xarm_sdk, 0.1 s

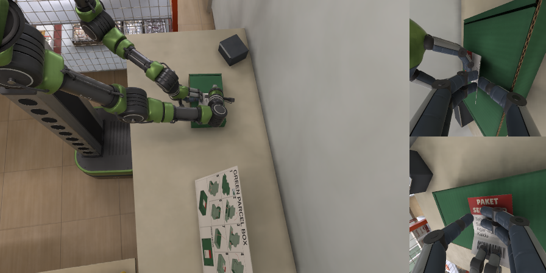R 620 -17 902, 5 47 -88, -9 -88 -47, 11, tips 0 -16 145, 12 13 146, -12 11 145. L 552 -30 907, 83 2 -56, -56 -1 -83, 0, tips 0 7 144, 12 -6 145, -12 -5 146. Base. Camera 446 -613 2103, 10 31 -95, 100 -5 8
right.set_servo_cartesian([620.1, -17.2, 902.0, -151.9, -0.2, -5.8])
right.set_gripper_position(72)
right.move_thumb(0.0, -15.6, 145.4)
right.move_index(11.5, 13.1, 146.1)
right.move_middle(-11.5, 11.5, 145.3)
left.set_servo_cartesian([551.9, -30.1, 907.1, -124.0, 0.1, -88.5])
left.set_gripper_position(0)
left.move_thumb(0.0, 6.8, 143.9)
left.move_index(11.5, -5.7, 145.4)
left.move_middle(-11.5, -5.4, 146.0)
base.move(0.0, 0.0, 0.0)

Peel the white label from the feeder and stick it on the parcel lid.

right.set_servo_cartesian([618.9, -17.0, 889.2, -151.9, -0.1, -5.9])
right.set_gripper_position(89)
right.move_thumb(0.0, -15.8, 145.5)
right.move_index(11.5, 14.8, 146.9)
right.move_middle(-11.5, 14.3, 147.0)
left.set_servo_cartesian([551.9, -30.5, 907.3, -124.1, 0.1, -88.5])
left.move_thumb(0.0, -2.8, 139.5)
left.move_index(11.5, 5.9, 139.1)
left.move_middle(-11.5, 7.1, 140.0)
